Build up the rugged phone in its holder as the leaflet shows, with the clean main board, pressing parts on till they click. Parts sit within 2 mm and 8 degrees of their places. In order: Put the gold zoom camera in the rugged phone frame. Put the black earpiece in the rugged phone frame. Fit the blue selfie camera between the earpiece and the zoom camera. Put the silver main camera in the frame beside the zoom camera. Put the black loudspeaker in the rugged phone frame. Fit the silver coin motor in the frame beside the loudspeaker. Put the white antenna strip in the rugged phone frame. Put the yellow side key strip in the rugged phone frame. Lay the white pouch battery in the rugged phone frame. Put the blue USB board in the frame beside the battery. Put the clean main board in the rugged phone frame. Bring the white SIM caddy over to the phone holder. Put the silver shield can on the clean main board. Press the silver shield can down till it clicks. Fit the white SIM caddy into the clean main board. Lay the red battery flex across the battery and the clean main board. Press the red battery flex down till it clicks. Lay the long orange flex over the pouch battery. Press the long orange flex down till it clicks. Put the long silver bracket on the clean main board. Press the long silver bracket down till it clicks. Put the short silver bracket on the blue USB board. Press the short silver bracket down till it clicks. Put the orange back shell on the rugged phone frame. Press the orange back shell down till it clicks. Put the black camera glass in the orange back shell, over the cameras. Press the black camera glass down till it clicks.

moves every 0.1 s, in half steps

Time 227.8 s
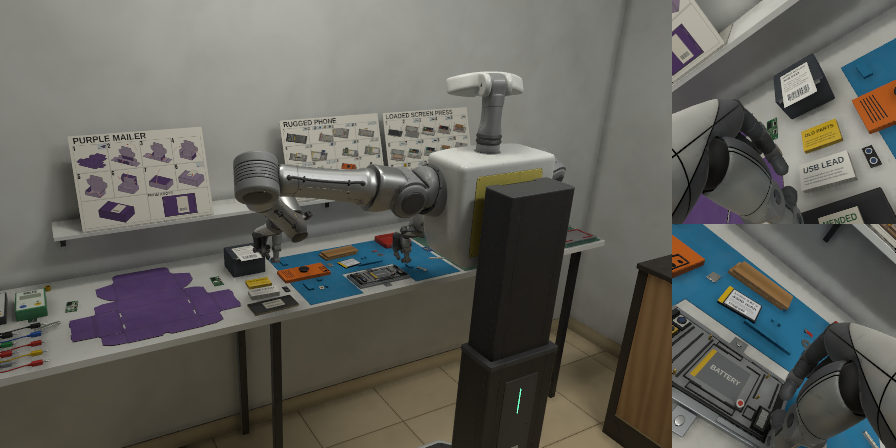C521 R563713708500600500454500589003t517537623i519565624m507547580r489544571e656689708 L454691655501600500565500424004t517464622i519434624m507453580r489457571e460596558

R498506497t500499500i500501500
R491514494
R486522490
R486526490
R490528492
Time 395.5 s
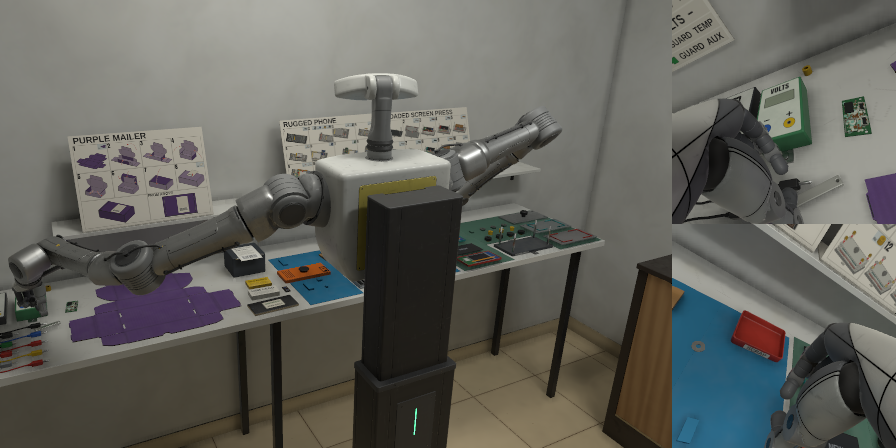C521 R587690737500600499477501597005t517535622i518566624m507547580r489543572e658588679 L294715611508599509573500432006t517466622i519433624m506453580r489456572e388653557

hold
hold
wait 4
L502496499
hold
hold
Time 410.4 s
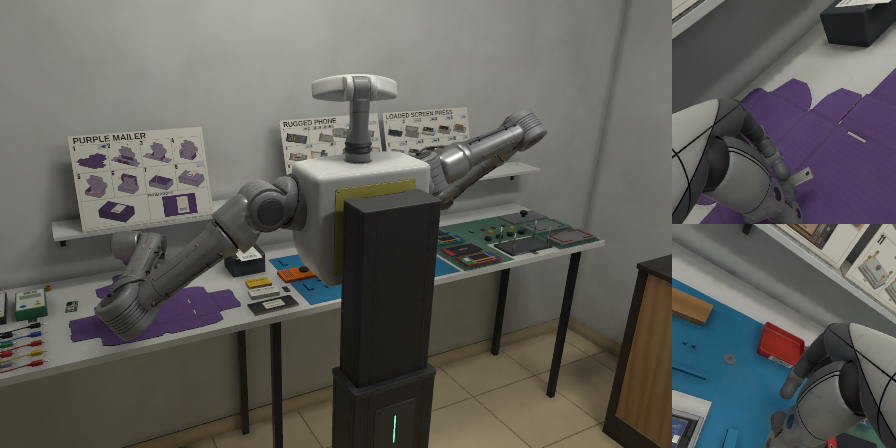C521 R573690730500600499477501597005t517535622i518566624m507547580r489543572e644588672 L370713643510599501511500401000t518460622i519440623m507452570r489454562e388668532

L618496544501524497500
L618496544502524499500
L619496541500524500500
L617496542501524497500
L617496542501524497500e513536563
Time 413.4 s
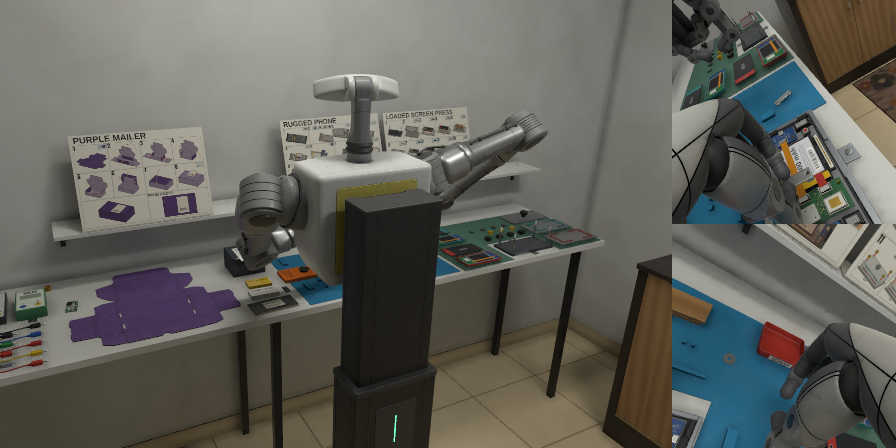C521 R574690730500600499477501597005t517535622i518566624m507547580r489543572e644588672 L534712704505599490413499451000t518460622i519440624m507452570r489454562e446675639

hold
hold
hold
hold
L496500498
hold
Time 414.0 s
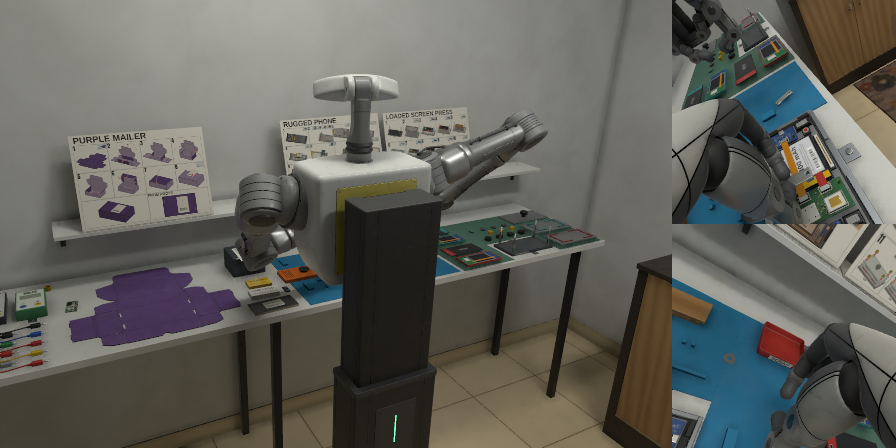C521 R574690730500600499477501597005t517535622i518566624m507547580r489543572e644588672 L534712704505599490413500451000t518460622i519440624m507452570r489454562e446675639

L498498497
hold
hold
L503504491501500497500
L507510486502502496500
L508516480504502495500
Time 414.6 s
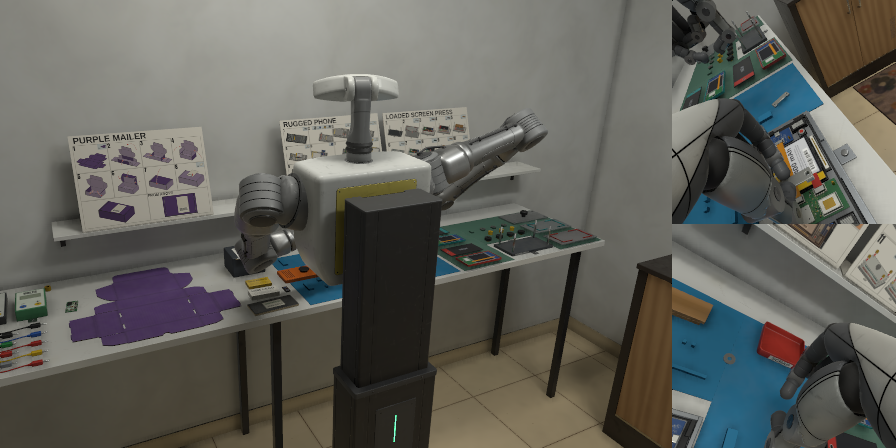C521 R574690730500600499477501597005t517535622i518566624m507547580r489543572e644588672 L535713703507599491413502451000t518460622i519440624m507452570r489454562e446677637

L510520479504502492500
L509524482
L506524487502502496500
L503522493
L499520496
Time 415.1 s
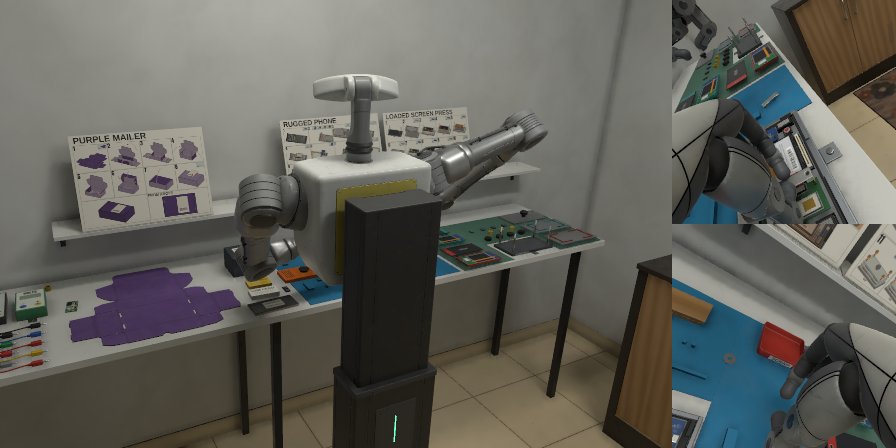C521 R574690730500600499477501597005t517535622i518566624m507547580r489543572e644588672 L537720700511599493412506453000t518460622i519440624m507452570r489454562e446681633

L499514496
L498510497
L499504498
L500502500
hold
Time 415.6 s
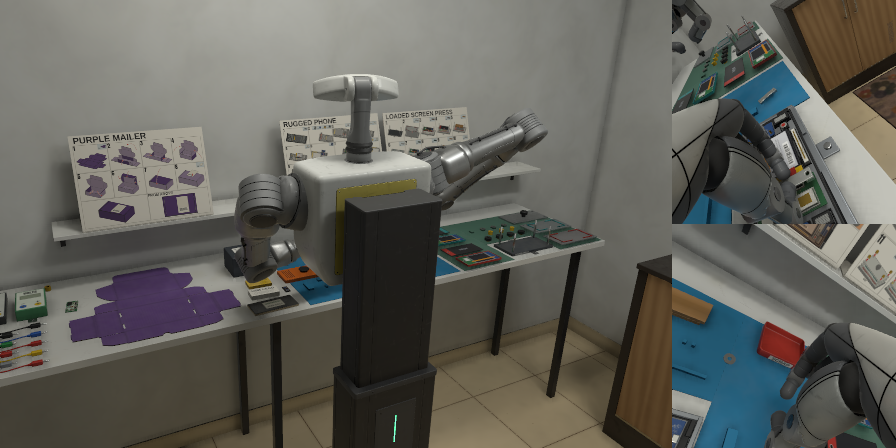C521 R574690730500600499477501597005t517535622i518566624m507547580r489543572e644588672 L537722700511599493412506453000t518460622i519440624m507452570r489454562e446682632

L498498497
hold
L498498494
hold
L501498497
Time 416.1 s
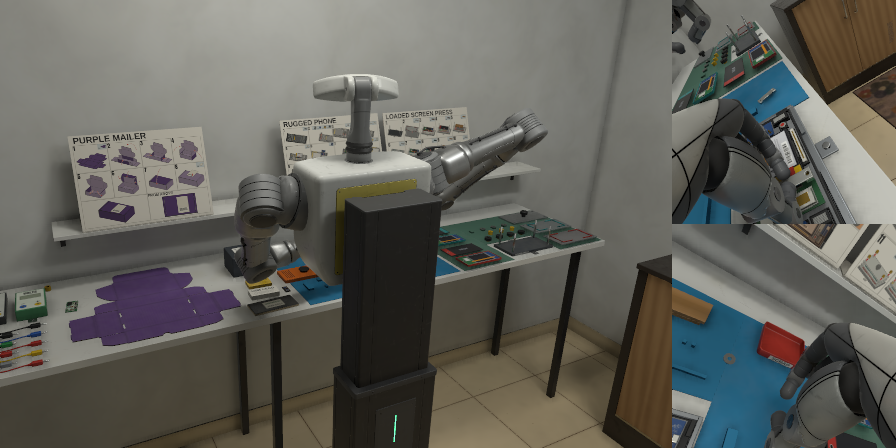C521 R574690730500600499477501597005t517535622i518566624m507547580r489543572e644588672 L537722700511599493412506453000t518460622i519440624m507452570r489454562e446682632

L502498499
hold
hold
L499498498
hold
L498500497
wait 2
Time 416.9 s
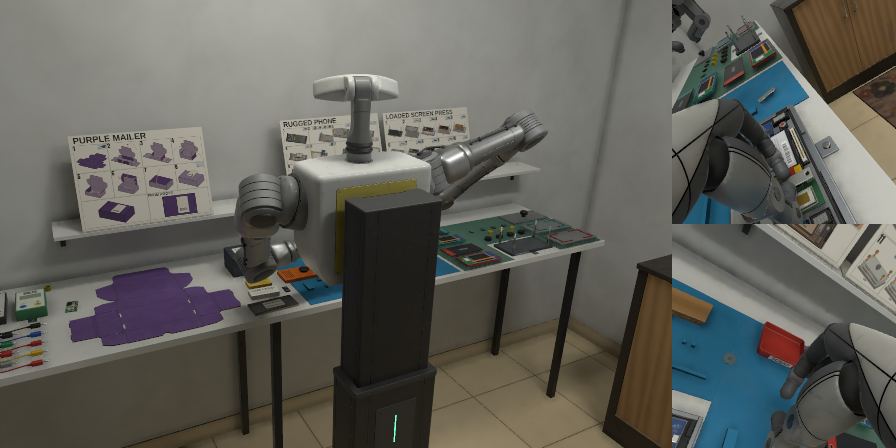C521 R574690730500600499477501597005t517535622i518566624m507547580r489543572e644588672 L537722700511599493412506453000t518460622i519440624m507452570r489454562e446682632

hold
L501498497500496500500
L501498497500494500500
L501498497500498500500
L499498498500506500500
L499498498500510500500
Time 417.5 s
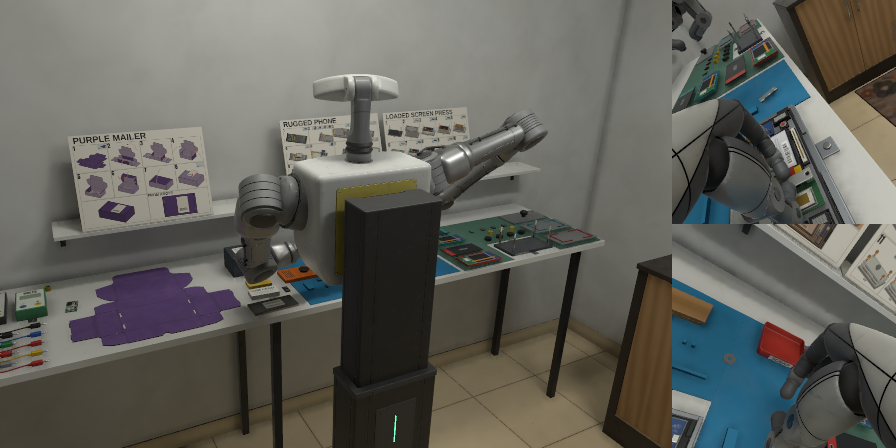C521 R574690730500600499477501597005t517535622i518566624m507547580r489543572e644588672 L537722700511599493412506452000t518460622i519440624m507452570r489454562e447682632

L498500497500508500500
L498500497500502500500
L499500498500496500500
L501498497502494499500
hold
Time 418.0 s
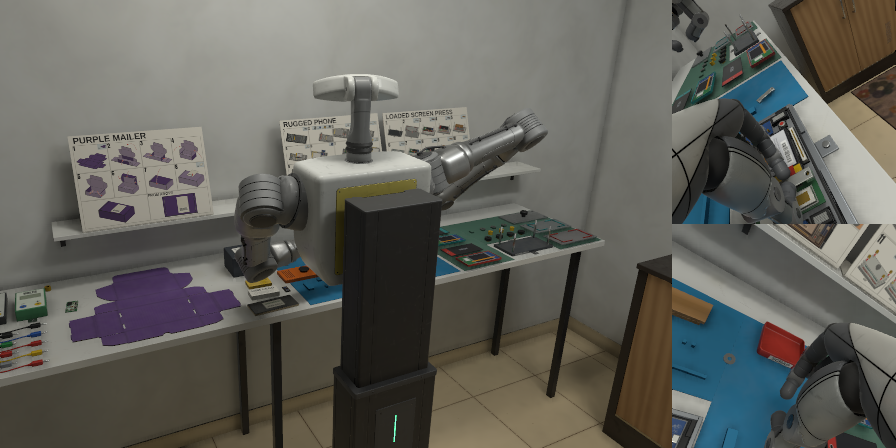C521 R574690730500600499477501597005t517535622i518566624m507547580r489543572e644588672 L537723700511599493412506453000t518460622i519440624m507452570r489454562e446682632

L498498497
Lt501495498i501504498
hold
hold
Lt500498499i500502499
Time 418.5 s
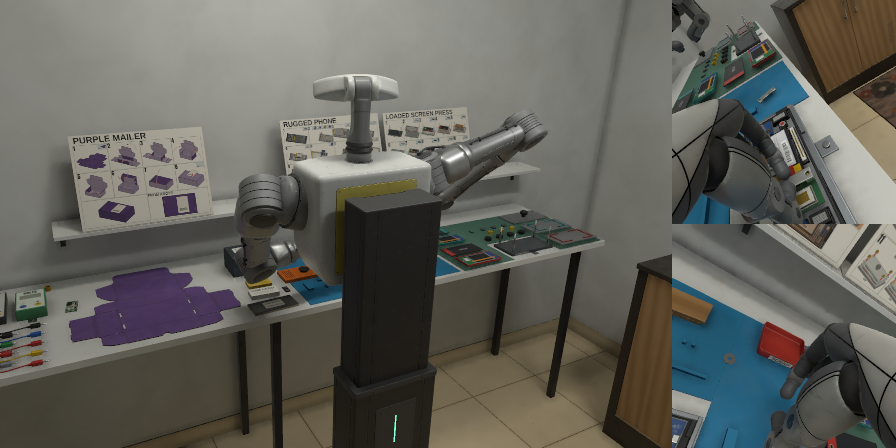C521 R574690730500600499477501597005t517535622i518566624m507547580r489543572e644588672 L537723700511599493412506453000t518460622i519440624m507452570r489454562e446682632

Lt500500501i500501500
Lt500501500i500499500
hold
Lt500502500i500498500
Lt500503500i500498500
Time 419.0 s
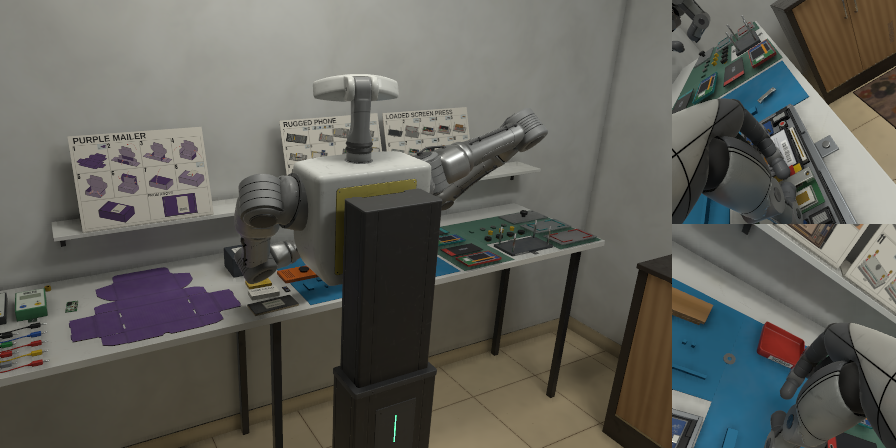C521 R574690730500600499477501597005t517535622i518566624m507547580r489543572e644588672 L537723700511599493412506453000t518460622i519439624m507452570r489454562e446682632

Lt499506500i499494500m500500502r500501502
Lm500501506r500502505
Lm500500507r500501506
Lm500500506r500501506
L501496497m500500502
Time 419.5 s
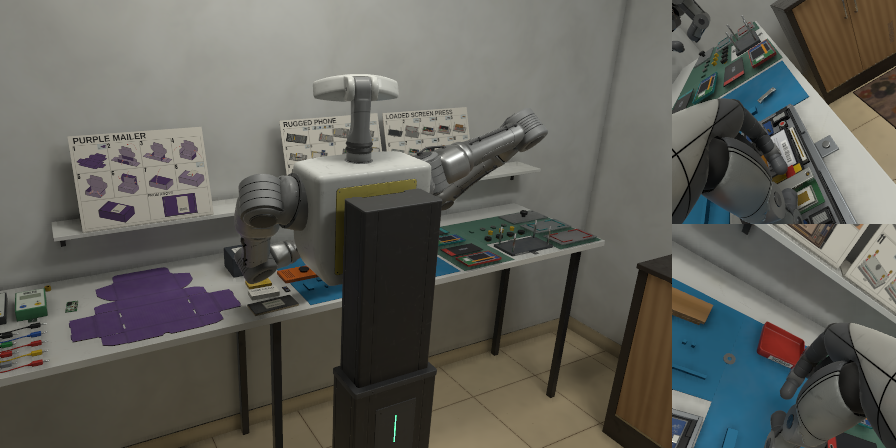C521 R574690730500600499477501597005t517535622i518566624m507547580r489543572e644588672 L537723700511599493412506453008t517467622i518432624m507453577r489456568e446682632

L501492497m500500502r500500503
L499488498m500500502
L499486498r500500501
L498488497m499500502
hold
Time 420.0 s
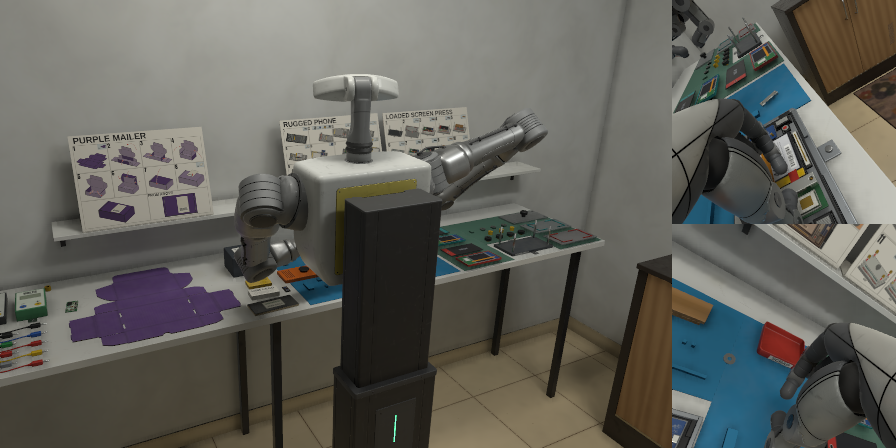C521 R574690730500600499477501597005t517535622i518566624m507547580r489543572e644588672 L537721700511599493412506453008t517467622i518432624m507453579r489456571e446682632

Lm500500501
hold
hold
L498500501504500507500t500497500i500504500
L494500506508500512500t501496500i501505500
L496500508509500513500t501496500i501505500
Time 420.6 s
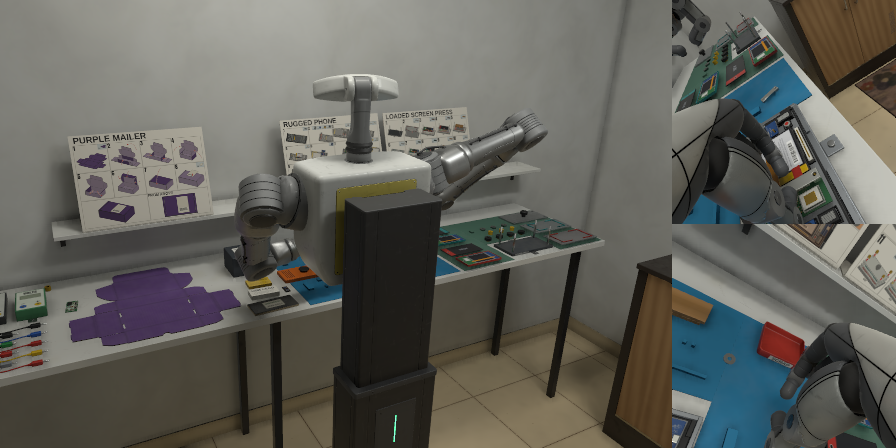C521 R574690730500600499477501597005t517535622i518566624m507547580r489543572e644588672 L536721701506600496412503453003t517464622i519436624m507453580r489456571e446681633

L494500506508500512500t501496500i501505500
L496500505506500508500t501496500i500505500e502486513
L498502501503500505500t501496500i500505500e496484515
L499506498t500496501i500505500e494484513
L498510497t501496501e494490509
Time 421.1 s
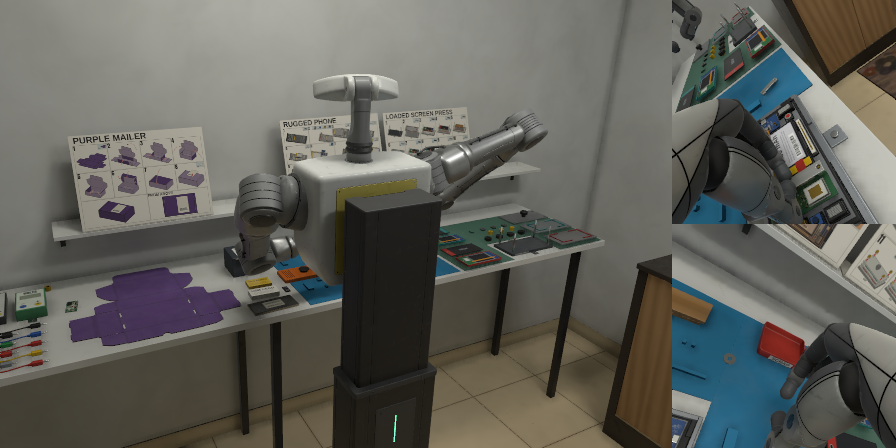C521 R574690730500600499477501597005t517535622i518566624m507547580r489543572e644588672 L535722703500600500412500453000t518458623i519443624m507453580r489456571e446678636

L498514497t501495500e499494506
L496520498t501497499i501504499m500500499r500500499e503502501
L496524498t501494498i501506498m500500497r500500497
L495528496i501506498m500500496
L495528496r500500497
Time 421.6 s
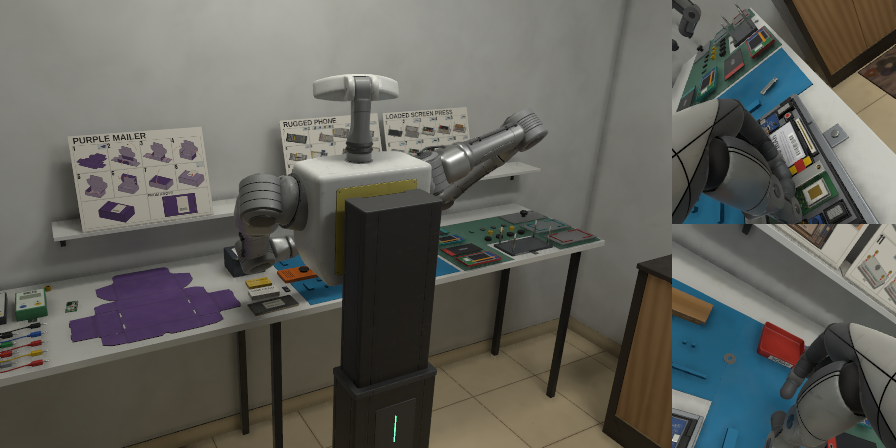C521 R574690729500600499477500597005t517535622i518566624m507547580r489543572e644588672 L536723703501600500412501453000t519457621i520445622m507453577r489456569e445677637

L494524494499500503500t500495499m500500497r500500497
L494516494m500500497r500500497
L494506494
L494500494m500500497r500499497
L494498494m500500497
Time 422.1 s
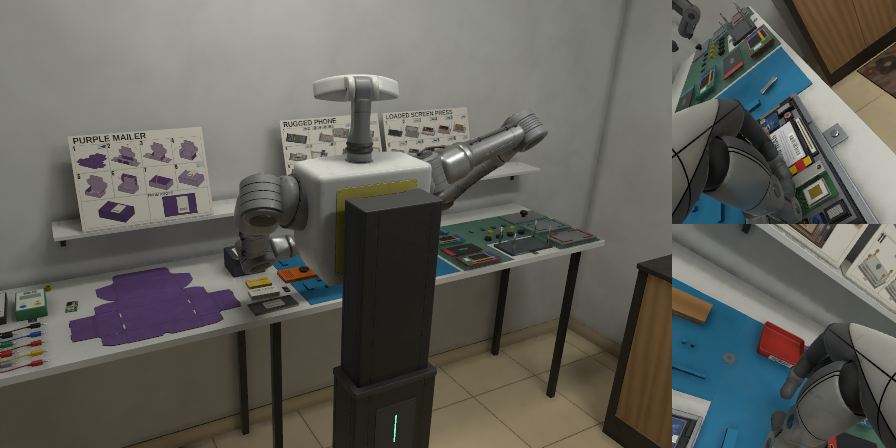C521 R574691730500600499477501597005t517535622i518566624m507547580r489543572e644589672 L536723703500600500412500453000t518457622i520445623m507453573r489456564e445677637

L495498496m500500497r500499498
Lm500499497r500499498
hold
hold
Rt499496500i499503500 L497480495t500496498i500503498m500500501r500500501
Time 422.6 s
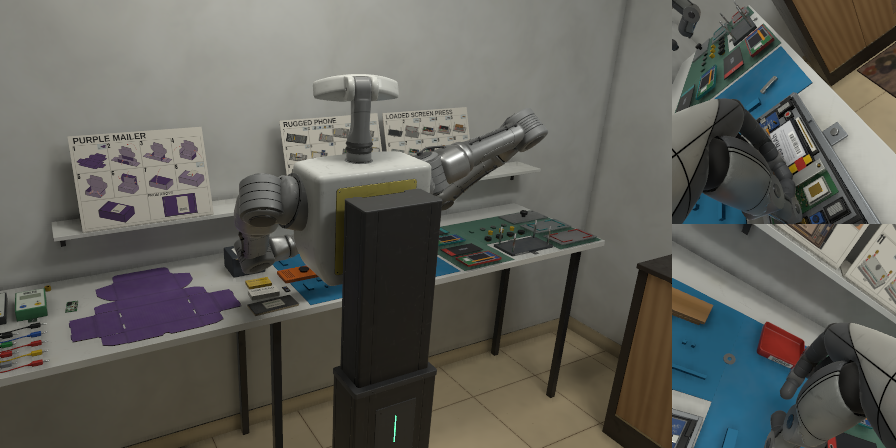C521 R574690730500600499477501597005t517535622i518567624m507547580r489543572e644588672 L535722703500600500412500453000t518457622i520445624m507452569r489455562e445677637

Rt499493500i499507500 L489462491500498500500t500501499i500497499m499499503r500501504
Rt499490500i499510500 L465450480500490500500t499506500i499491500m499501507r500502507
Rt498489500i499511500 L438450469500480500500t499507500i499490500m500501509r500502507
Rt499491500i499508500 L415456458500474500500i499493501m500501507r500501505
Ri499505500 L403464452500470500500m500501504r500500503
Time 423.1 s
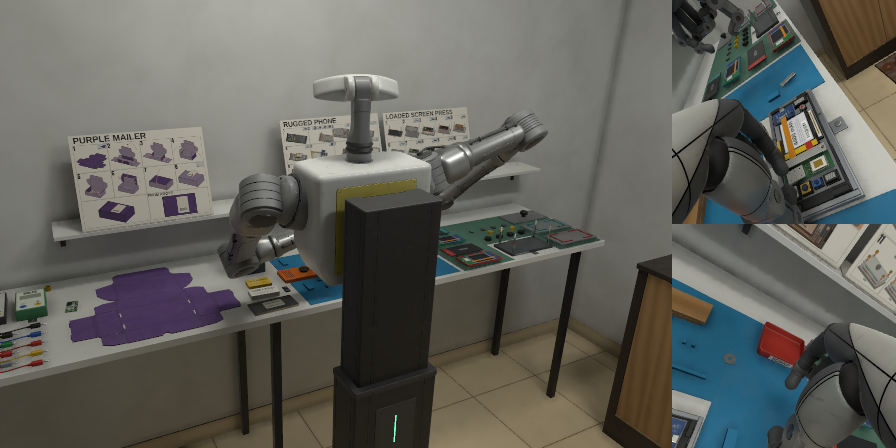C521 R574690730500600499477501597026t515521622i517580624m507547580r489543572e644588672 L521711696500600501420501440003t517464622i519435624m507453579r489457570e434679632

L396468449498468501500
L393472448498468501500m500500501
L393476448498466501500
L392480447498466501500
L392480447498468501500
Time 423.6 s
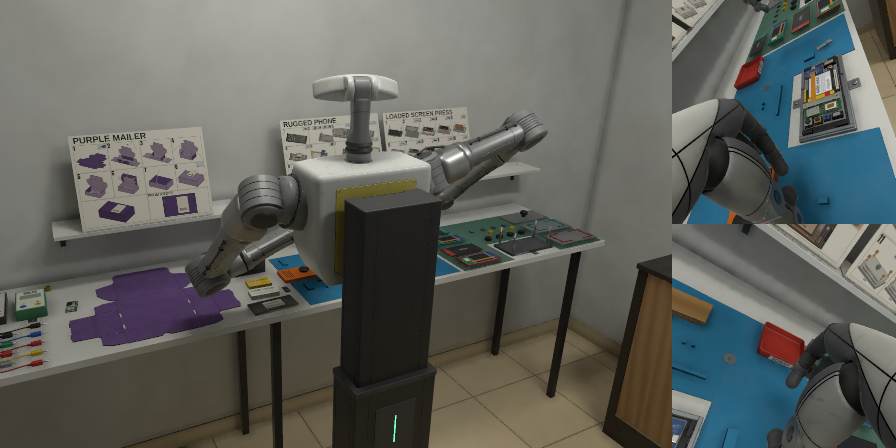C521 R574690730500600499477501597028t515520622i516582624m507547580r489543572e644588671 L496705684501600501439501421004t517464622i519434624m507453580r489457571e415684613

L392480447498468501500
L393482448498466501500
L392484450498466501500
L392484450498466501500
L392486447499466503500
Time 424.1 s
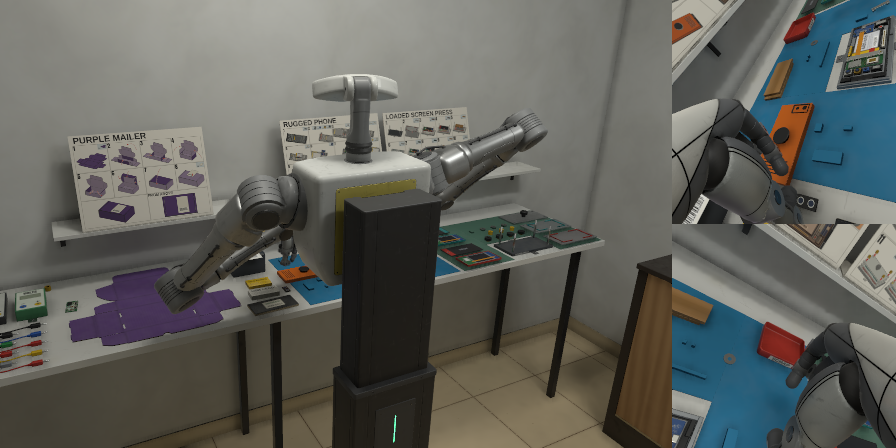C521 R574690730500600499477501597028t515520622i516582624m507547580r489543572e644588671 L466699670501600501468501405004t517464622i519434624m507453581r489457571e401685591

L392486447499468503500
L393486448498468501500
L416488460498474501500e517528428
L437490470499480503500e624604448
L446494473499482503500e691632473
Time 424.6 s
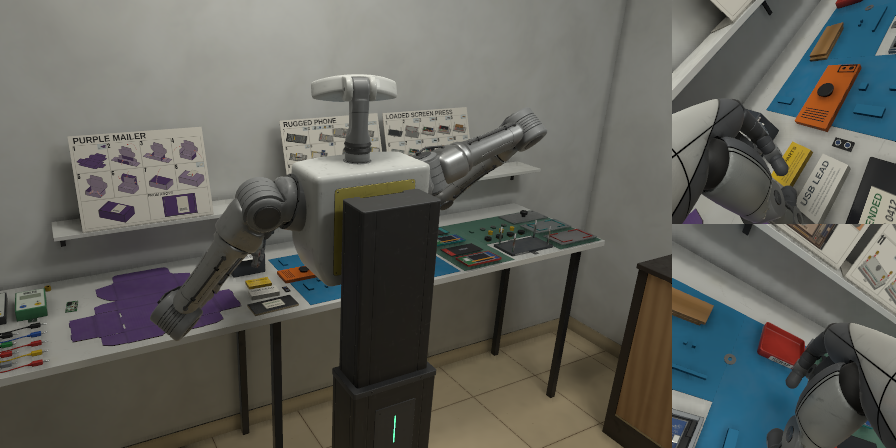C521 R573690730500600499477501597028t515520622i516582624m507547580r489543572e644588671 L443696660501600501491501400004t517464622i519434624m507453581r489457571e404692570

L445496472499482503500e699604499
L427494462498476504500e700572530
L404492453497470502500e681544552
L393492444497466502500e624518557
L393492444497466502500e548502540
